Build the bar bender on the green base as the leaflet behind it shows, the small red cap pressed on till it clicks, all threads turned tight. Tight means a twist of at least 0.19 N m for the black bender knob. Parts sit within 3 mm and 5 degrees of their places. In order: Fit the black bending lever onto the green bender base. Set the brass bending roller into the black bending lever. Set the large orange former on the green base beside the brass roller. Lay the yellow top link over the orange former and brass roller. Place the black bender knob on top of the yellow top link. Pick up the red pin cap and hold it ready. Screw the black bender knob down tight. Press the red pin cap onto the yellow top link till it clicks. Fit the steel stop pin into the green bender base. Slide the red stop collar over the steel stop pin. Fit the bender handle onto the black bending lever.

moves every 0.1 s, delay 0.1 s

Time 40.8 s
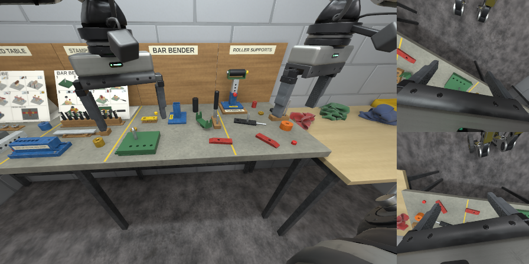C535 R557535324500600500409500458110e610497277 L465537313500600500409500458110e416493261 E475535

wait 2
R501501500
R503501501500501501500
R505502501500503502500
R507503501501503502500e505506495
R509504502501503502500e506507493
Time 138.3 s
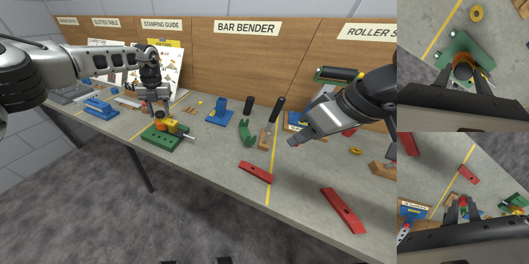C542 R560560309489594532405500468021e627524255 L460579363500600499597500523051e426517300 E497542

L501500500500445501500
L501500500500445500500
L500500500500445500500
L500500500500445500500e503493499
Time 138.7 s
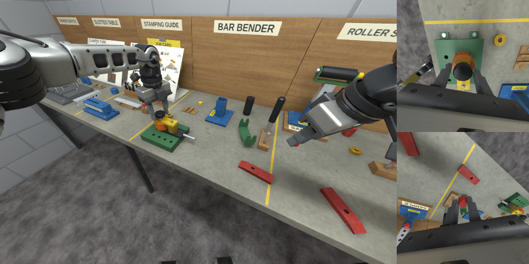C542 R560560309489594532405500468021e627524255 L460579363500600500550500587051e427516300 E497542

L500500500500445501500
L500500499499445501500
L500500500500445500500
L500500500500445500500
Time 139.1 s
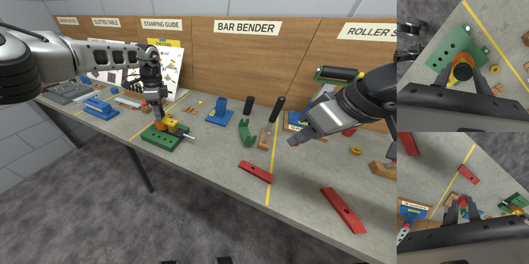C542 R560559309489594532405500468021e627524255 L460579363500600500470500595051e428513300 E497542

L500500500500457500500
L500500500500479500500
hold
hold
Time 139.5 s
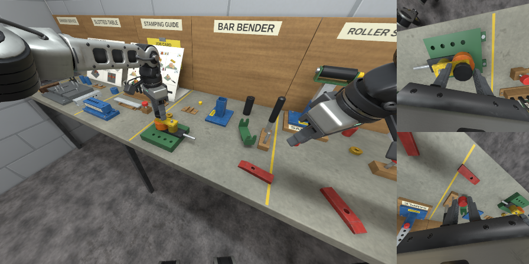C542 R560560309489594532405500468021e627524256 L460579363500600500436500577051e428512300 E497542

L500499500500500500460
L500500500500500500460
L500500500500500500460
L500500500500500500490
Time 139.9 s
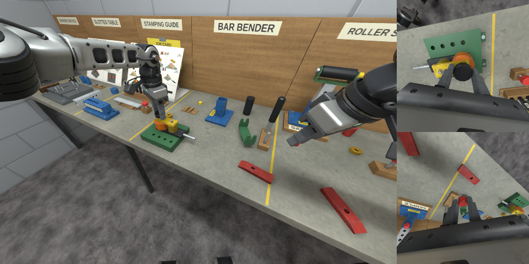C542 R560560309489594532405500468021e627524256 L460579363500600500436500577041e428512300 E497542

L500500500500512500490
L500500500500534500490
L500500500500550500500
L500500500500555500500
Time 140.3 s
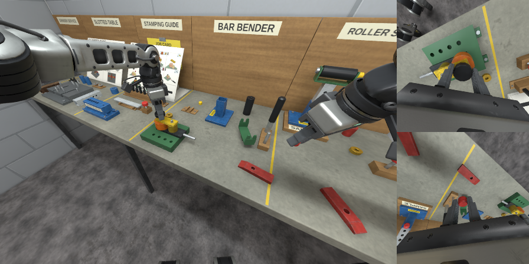C542 R560560309489594532405500468021e627524255 L460579363500600500474500597041e428513300 E497542

L500500500500555499500
L500500500500555499500
L500500500500555499500
L500500499500555499500
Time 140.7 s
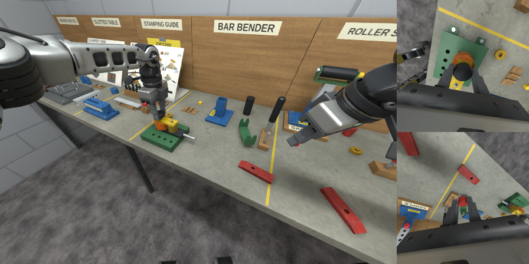C542 R560560309489594532405500468021e627524255 L460579363500600500544500590041e427515300 E497542

L500500499500555499500e499501501
L500500499500556499500
L500500499500556499500
L500500499500555499500
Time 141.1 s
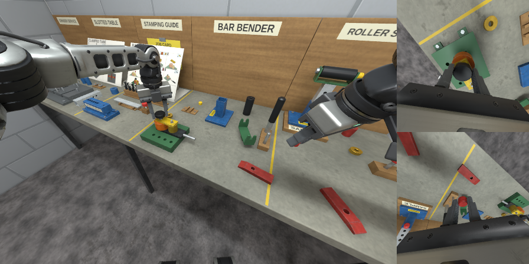C542 R560560309489594532405500468021e627524255 L460579363500600500598501518041e426517300 E497542

L500500499500555499500
L500500499500555499500
L499500499499555499500
L499500499499555499500
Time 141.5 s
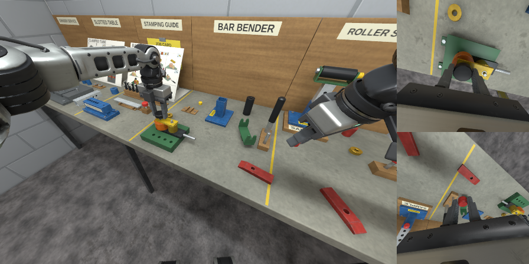C542 R560560309489594532405500468021e627524255 L460579363499600500580501441041e426519301 E497542

L499500499499555499500
L499500499499556499500
L499500499499556499500
L499500499499555499500
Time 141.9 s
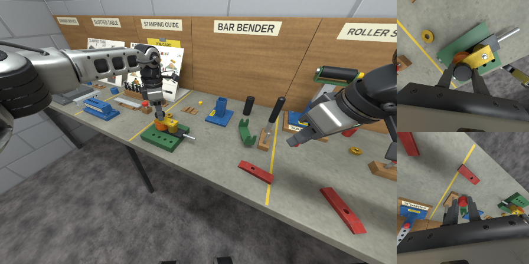C542 R560560309489594532405500468021e627524255 L460579363499600501510501401041e425521301 E497542

L499500500499555499500
L499500500499555500500e502501501
L499500500499555500500
L499500500499555500500
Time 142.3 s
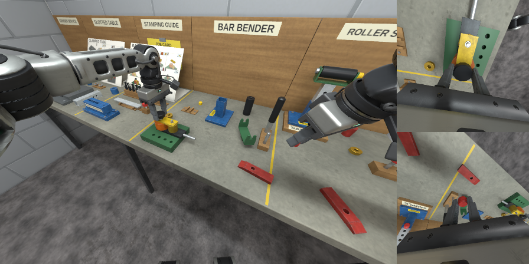C542 R560560309489594532405500468021e627524256 L460579363500600500434500424041e424521301 E497542

L499500500499555500500
L499500500500555500500
L499500500500555500500
L499500500500555500500
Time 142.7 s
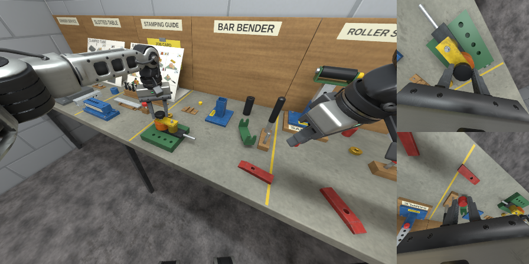C542 R560560309489594532405500468021e627524255 L460580363500600499400500496041e424523301 E497542

L499500500500543500500
L500500500500522500500
hold
hold
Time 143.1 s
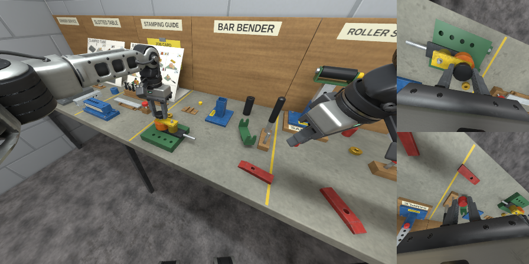C542 R560560309489594532405500468021e627524255 L460580363500600499407500535041e424524301 E497542

L500500500500500500510
hold
hold
hold
